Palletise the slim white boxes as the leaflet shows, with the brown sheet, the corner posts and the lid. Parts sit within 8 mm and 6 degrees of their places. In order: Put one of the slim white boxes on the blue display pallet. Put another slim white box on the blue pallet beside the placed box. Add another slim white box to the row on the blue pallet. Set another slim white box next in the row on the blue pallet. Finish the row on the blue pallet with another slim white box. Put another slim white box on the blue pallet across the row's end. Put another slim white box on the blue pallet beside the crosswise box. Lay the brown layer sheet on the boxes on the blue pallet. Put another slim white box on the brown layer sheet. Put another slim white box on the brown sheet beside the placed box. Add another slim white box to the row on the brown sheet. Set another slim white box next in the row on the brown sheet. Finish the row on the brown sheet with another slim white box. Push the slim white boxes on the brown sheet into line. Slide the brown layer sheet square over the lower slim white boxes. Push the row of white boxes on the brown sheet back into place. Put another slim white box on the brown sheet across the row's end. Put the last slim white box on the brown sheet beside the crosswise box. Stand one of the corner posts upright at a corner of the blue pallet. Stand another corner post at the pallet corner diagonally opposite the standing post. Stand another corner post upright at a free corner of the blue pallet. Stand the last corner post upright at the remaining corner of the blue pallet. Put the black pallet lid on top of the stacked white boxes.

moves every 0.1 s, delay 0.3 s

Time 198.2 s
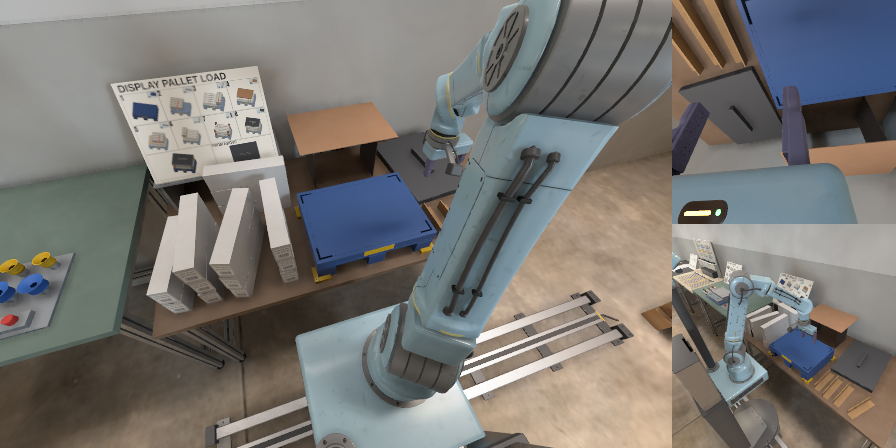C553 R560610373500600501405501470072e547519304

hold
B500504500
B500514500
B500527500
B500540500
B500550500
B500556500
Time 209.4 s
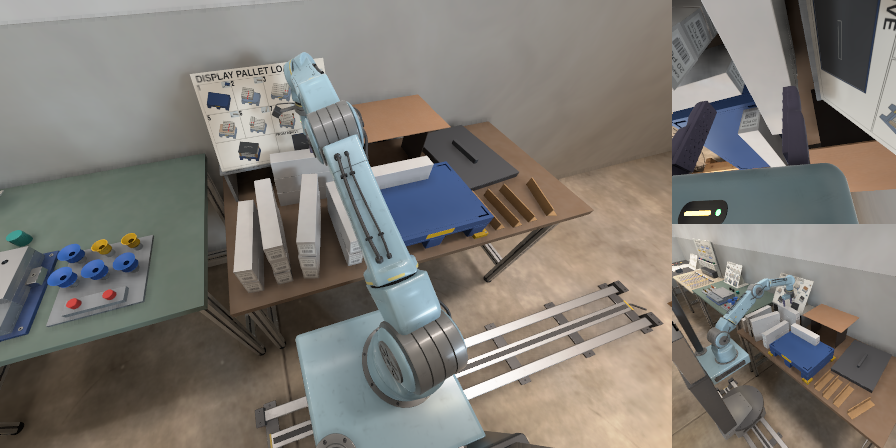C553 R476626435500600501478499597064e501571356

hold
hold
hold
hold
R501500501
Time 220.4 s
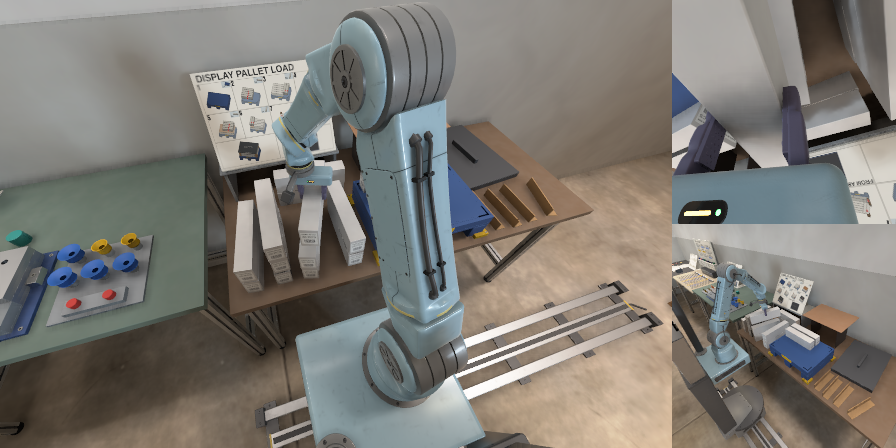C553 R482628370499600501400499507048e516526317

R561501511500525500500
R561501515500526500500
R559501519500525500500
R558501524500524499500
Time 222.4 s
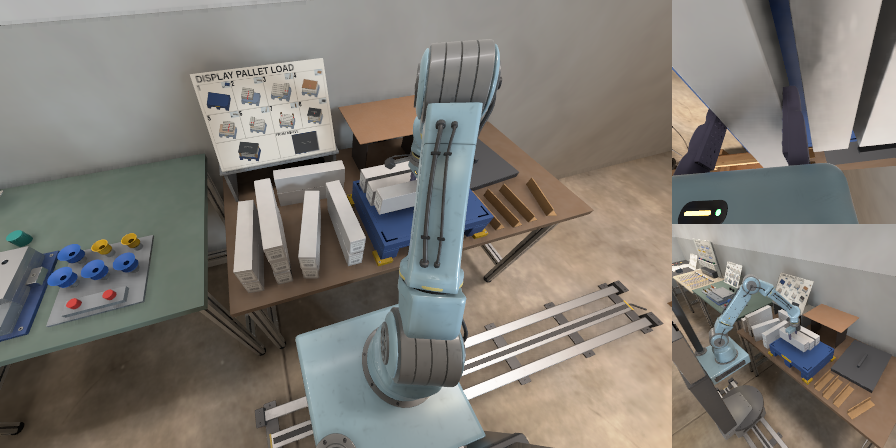C553 R563646401500600502470498596048e543541342

R498510505
R497505507
R497502508
R498501504
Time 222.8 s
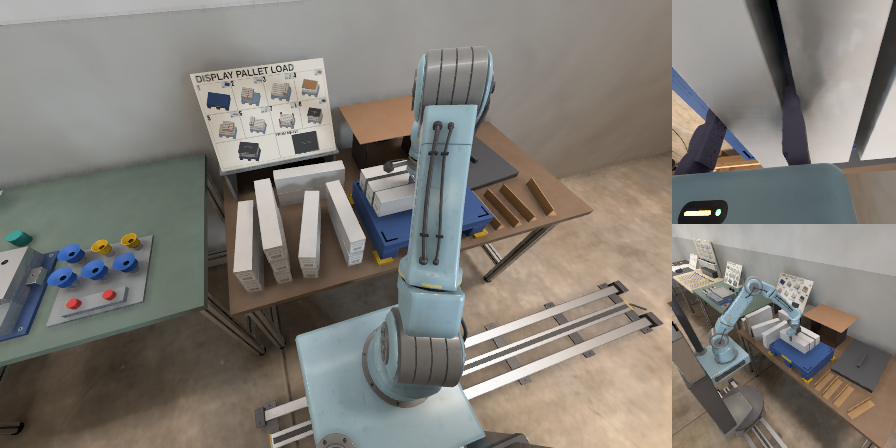C553 R563651402500600502470498596048e543544345

R500502499
R500502498
hold
R500500500
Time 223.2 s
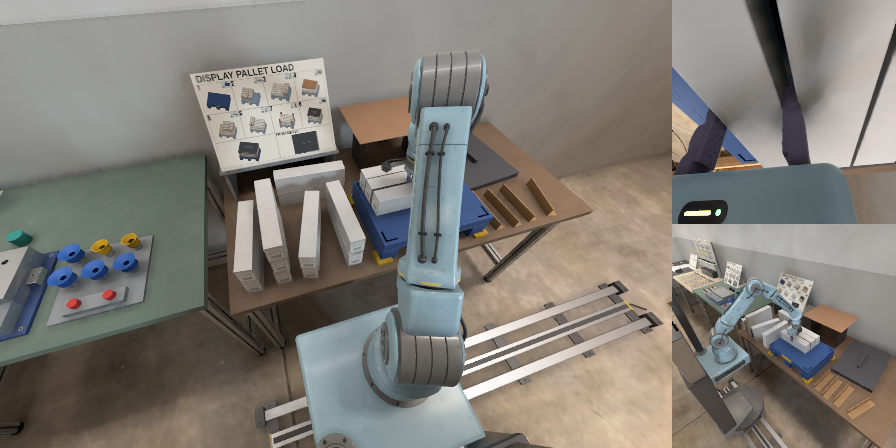C553 R562652404500600502470498595048e543546347

hold
R500500500500500500511
R500500501
R500500502
hold
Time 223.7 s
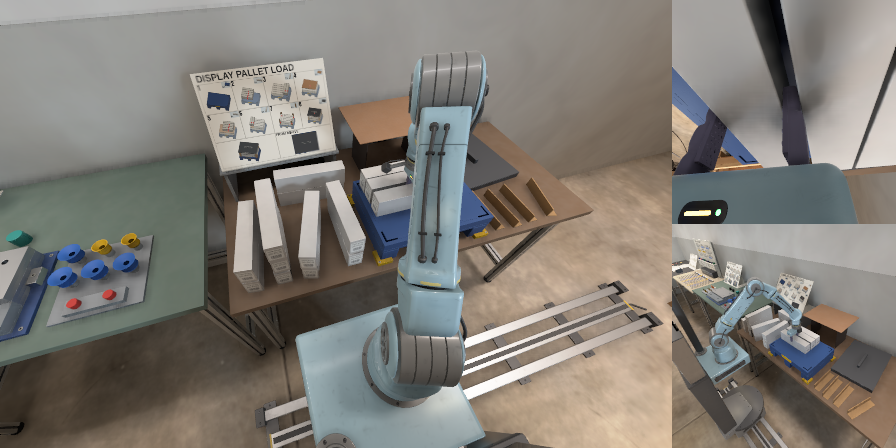C553 R562653404500600502470498595049e543546347

hold
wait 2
R500489500
R498478499500499500500
R488475495500495500500
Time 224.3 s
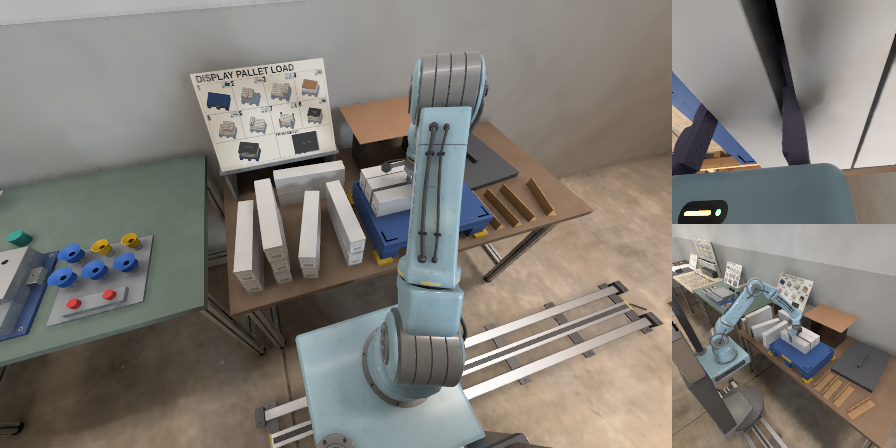C553 R562653405500600502470498595059e543546348

R475479491500491500500
R460483487500485500500
R448487483500481500505
R442491481500479500500
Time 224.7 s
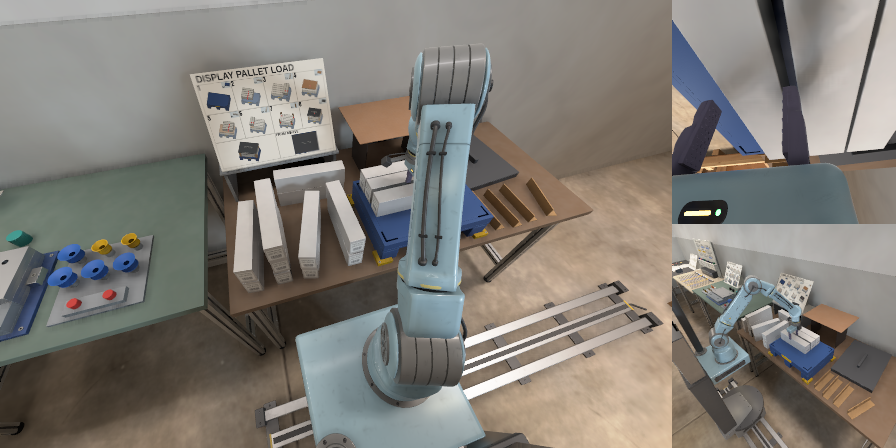C553 R560645404500600502467498595059e541542344

R441491480500478500500
R442491480500478500500
R442492481499478500500
R442492481499478500500
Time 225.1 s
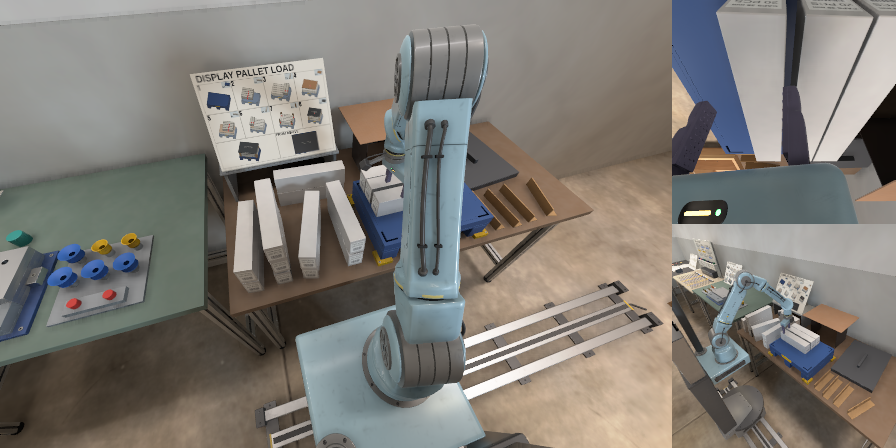C553 R540640396500600502444498583064e533535335

R442492480500478500500
R442491480500478500500
R442492480500478500500
R442492481500479500500
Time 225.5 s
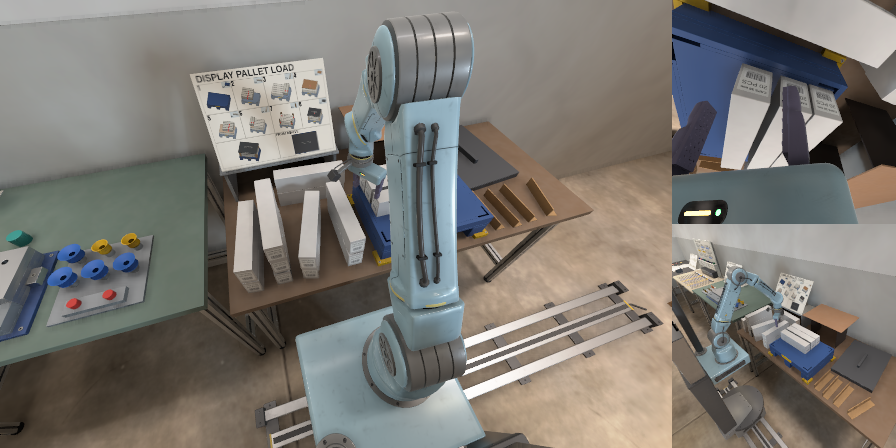C553 R514636388499600501420499560064e524531327

R441492480500478500500
R443492481500478500500
R442492480499478500500e483504497
R441492480499478500500
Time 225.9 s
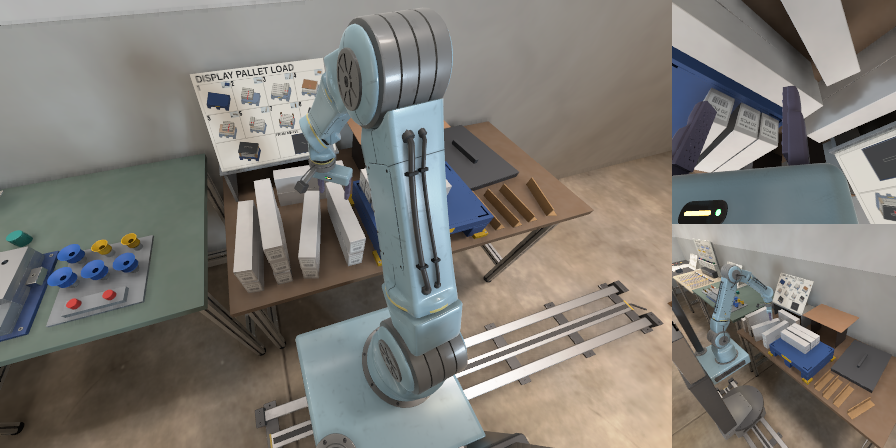C553 R489632378499600502405499530064e515529322

R444492482500479500500
R448494483500481501500
R457497485500484501500
R472501490500489500500
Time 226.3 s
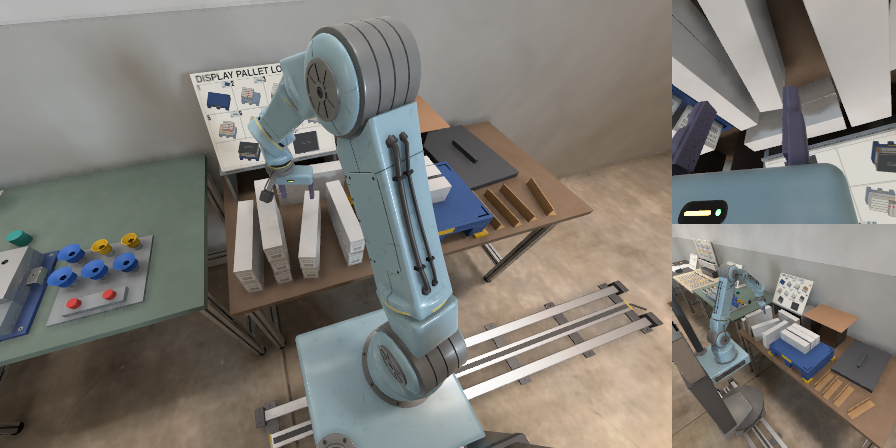C553 R467629371500600501400500501064e507530320

R485505495500494500500
R494504499
hold
hold
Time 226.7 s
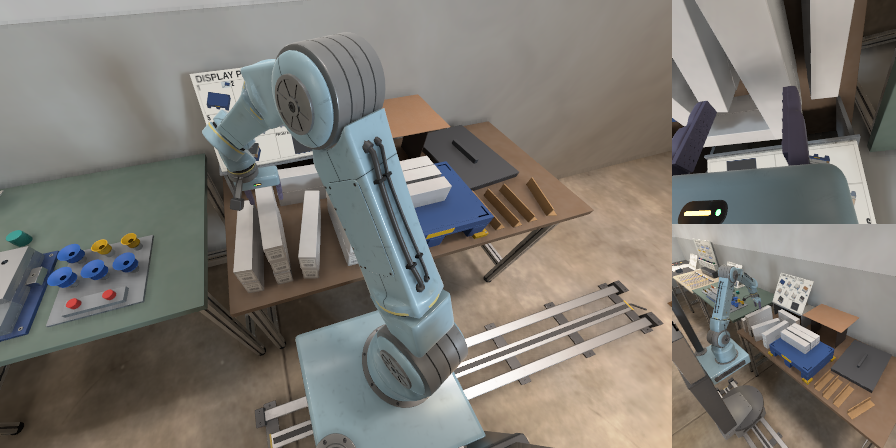C553 R445627363500600501404500474064e499533319

hold
R501515500
R501529501
R501534501
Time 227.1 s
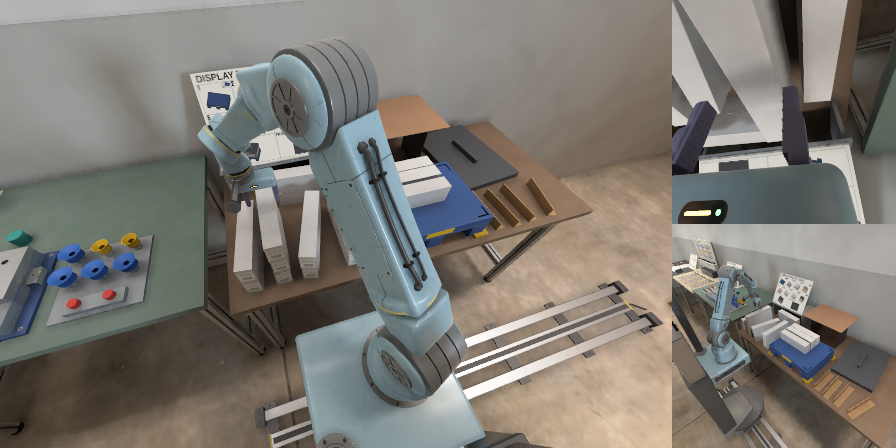C553 R444628363499600501404499472064e498534320

R502528501500500500493
R503516501
R504507501500500500476
R504501500
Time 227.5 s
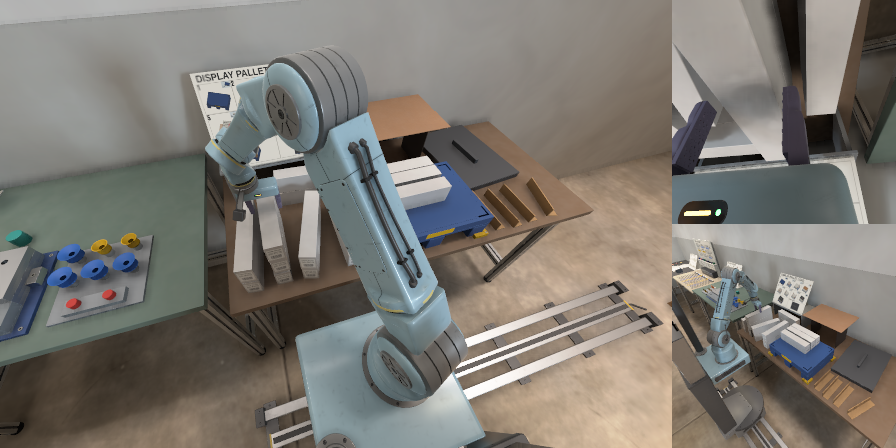C553 R444638363499600500404499472064e495538323

R503500501
R502500501
hold
hold
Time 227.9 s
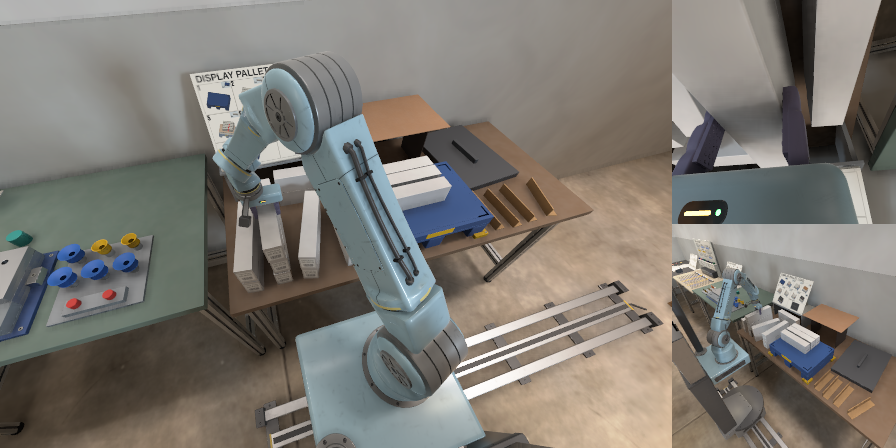C553 R445642363499600500404499472049e495539325

hold
R500488500
R503477500500502500500
R514474498500509500500
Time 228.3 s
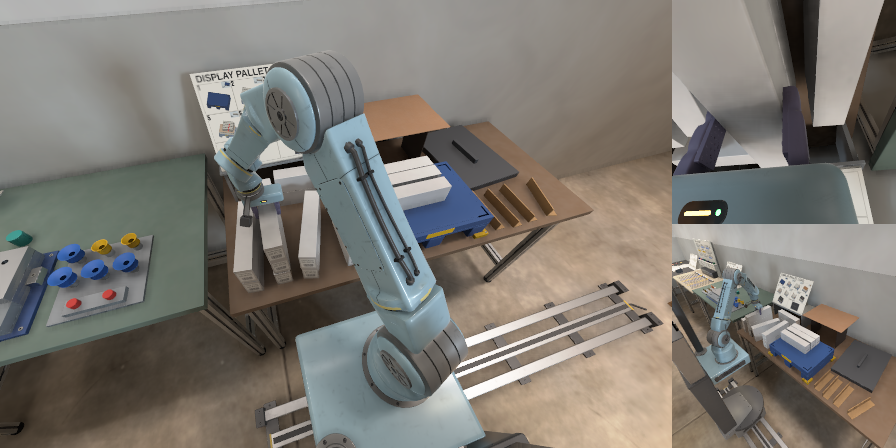C553 R446642364499600500404499472049e495539325

R528479496500517500500
R542486494500526500500
R554491493500533500500
R559495493500536500500
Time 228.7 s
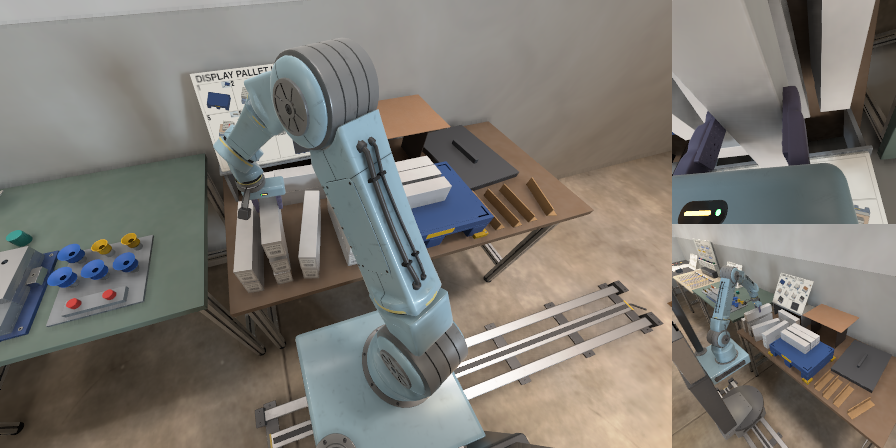C553 R450634363499600501402499481049e499535321

R561496493500537500500
R564498496500536500500
R564499499499533500500
R565500503499531500500
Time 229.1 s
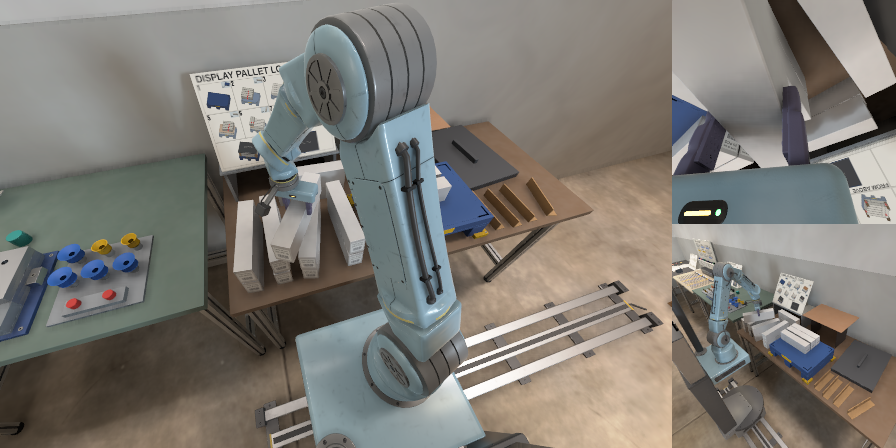C553 R474630360498600501405498531049e509526313

R565501507500528499500
R564502511500525499500
R563503515500522500500
R562504518500518500500
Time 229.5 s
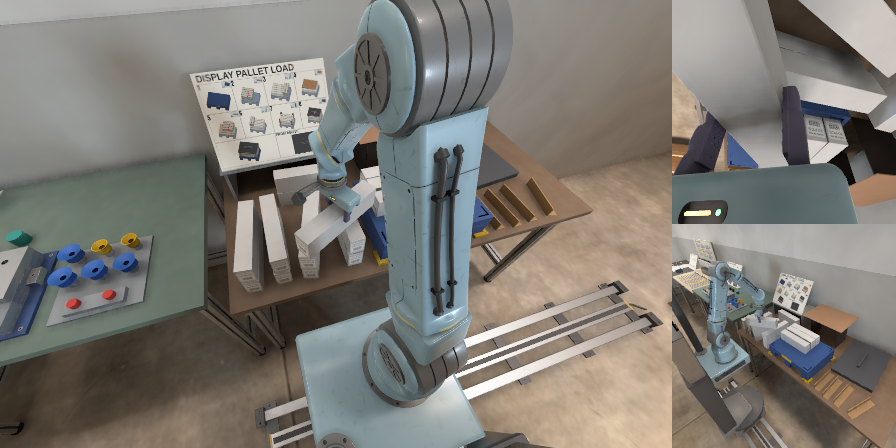C553 R502630361498600502431498572048e520521307

R562506521500515499500
R559507524500512500500
R558508526500509500500
R558509530500506499500
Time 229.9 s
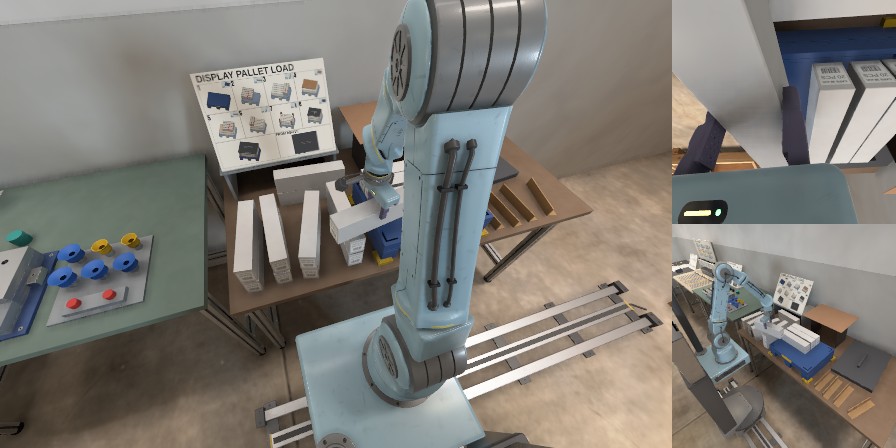C553 R529632368499600502457498590048e528521311

R554510531500504499500
R546514527500503500500
R536518521e523519526
R520521513
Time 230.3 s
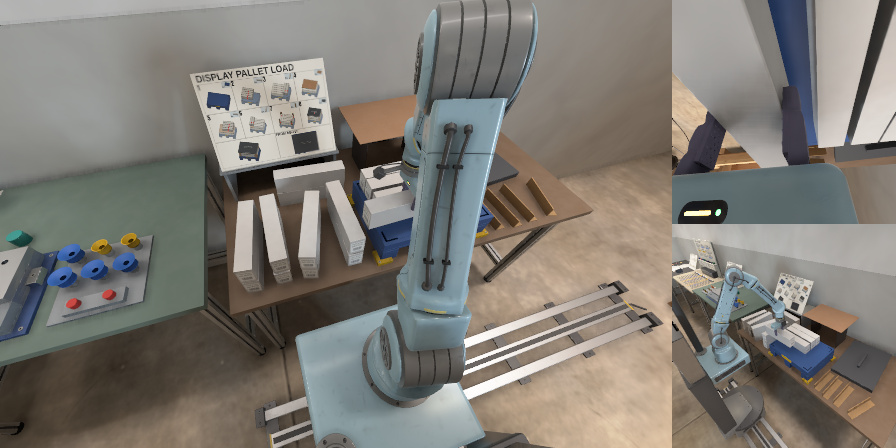C553 R555636380500600502468498595049e536527323

R507520505
R500512501
hold
hold
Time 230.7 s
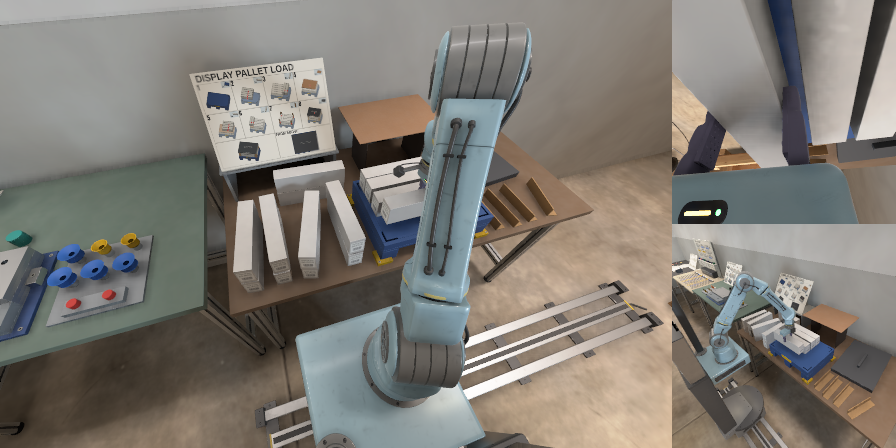C553 R567644388499600502470498595049e545535334

hold
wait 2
R499508502
R498516503
R498516504500501500500
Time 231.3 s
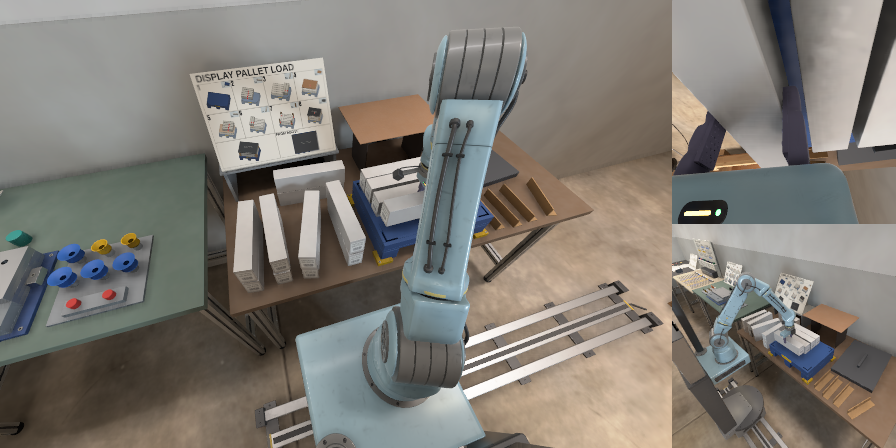C553 R568646388500600502470498595049e545536336

R499511504
R498506507
R497503509
R498502504
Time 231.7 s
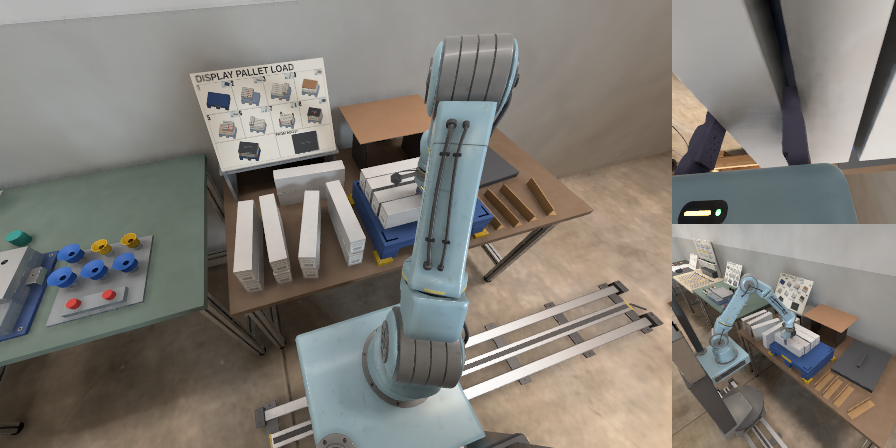C553 R567651390499600502470498595049e546539340

R500502499
R501501498
hold
hold
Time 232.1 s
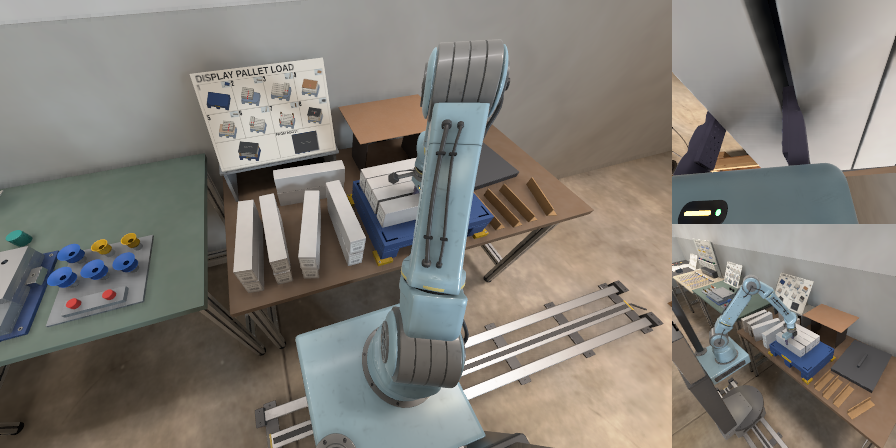C553 R566653392500600502471498596049e545541342

R500500501500500500511
R500500502
hold
hold
hold
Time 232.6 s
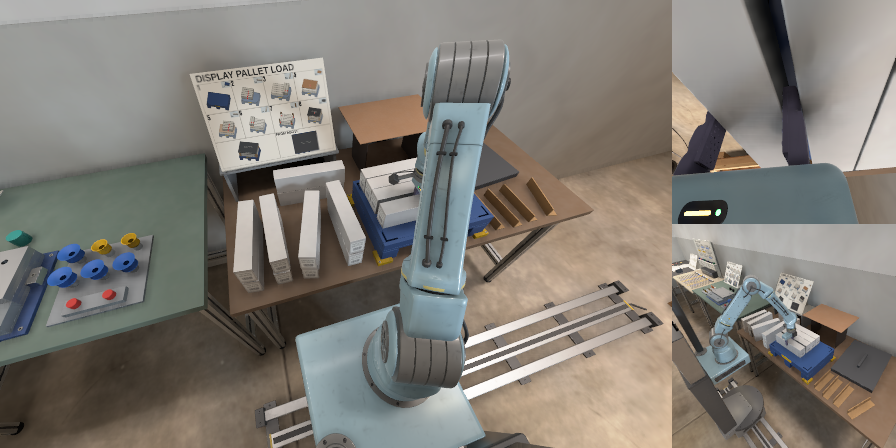C553 R566653392499600502471498596049e546541342

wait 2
R500488500
R499475501
R495468502
R489470505
